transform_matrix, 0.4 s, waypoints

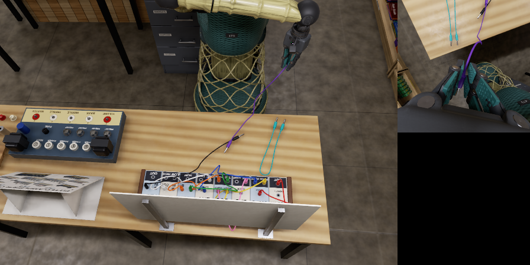R 519 238 1134, 13 -9 -99, -59 -80 0, 12. Base. Camera 1381 20 2160, -46 -10 -88, -9 99 -7
matrix: 0.794 -0.595 0.127 0.519 -0.588 -0.804 -0.090 0.238 0.156 -0.003 -0.988 1.134; gripper: 0.012
base: 0.000 0.000 0.000

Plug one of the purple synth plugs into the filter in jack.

matrix: 0.839 -0.469 0.276 0.597 -0.446 -0.883 -0.145 0.145 0.312 -0.002 -0.950 1.202; gripper: 0.000
